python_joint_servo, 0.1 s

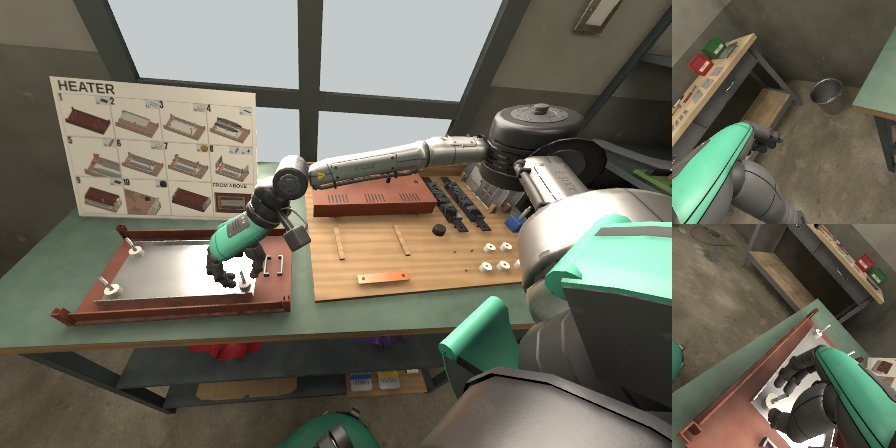R joints 104 57 -107 118 -80 42 157, 429 -80 49, 0 1 -100, 23 97 1, 25, tips 15 27 124, 24 67 126, 6 67 125, -10 40 63, -22 40 56. L joints 87 112 -69 137 68 -75 62, 378 424 166, -1 0 -100, -85 -52 1, 96, tips 15 12 123, 21 -106 124, 4 -106 125, -13 -107 122, -28 -104 102. Torso joints 216. Base. Head -35 37. Camera 140 -50 449, 55 -46 -70, -57 -82 9
right.servo_j([1.809, 1.001, -1.866, 2.061, -1.391, 0.729, 2.734])
right.gripper.move(0.025)
right.move_thumb(0.015, 0.027, 0.124)
right.move_index(0.024, 0.067, 0.126)
right.move_middle(0.006, 0.067, 0.125)
right.move_ring(-0.010, 0.040, 0.063)
right.move_little(-0.022, 0.040, 0.056)
left.servo_j([1.516, 1.948, -1.205, 2.397, 1.188, -1.307, 1.077])
left.gripper.move(0.096)
left.move_thumb(0.015, 0.012, 0.123)
left.move_index(0.021, -0.106, 0.124)
left.move_middle(0.004, -0.106, 0.125)
left.move_ring(-0.013, -0.107, 0.122)
left.move_little(-0.028, -0.104, 0.102)
torso.move(0.216)
base.move(0.000, 0.000, 0.000)
head.move(-0.614, 0.643)

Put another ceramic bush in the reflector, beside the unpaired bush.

right.servo_j([1.856, 1.030, -1.822, 2.087, -1.341, 0.796, 2.740])
right.gripper.move(0.026)
right.move_index(0.024, 0.068, 0.126)
right.move_middle(0.006, 0.068, 0.125)
right.move_ring(-0.010, 0.041, 0.064)
right.move_little(-0.022, 0.040, 0.058)
